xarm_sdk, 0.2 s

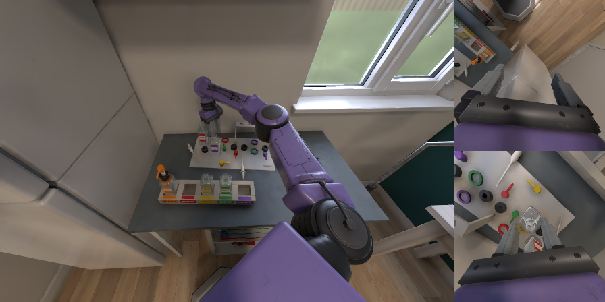R 619 -367 178, -20 -4 -98, -17 99 0, 44. L 379 250 534, 0 0 -100, 0 100 0, 94. Base. Head -38 46. Camera 114 -49 653, 55 -43 -72, -61 -79 0
right.set_servo_cartesian([619.4, -366.6, 177.5, -179.8, -11.8, -170.5])
right.set_gripper_position(400)
left.set_servo_cartesian([379.4, 249.5, 533.6, 179.9, 0.1, -180.0])
left.set_gripper_position(850)
base.move(0.0, 0.0, 0.0)
head.move(-37.9, 46.1)

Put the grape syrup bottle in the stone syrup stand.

right.set_servo_cartesian([618.7, -366.0, 152.4, -179.8, -11.8, -170.5])
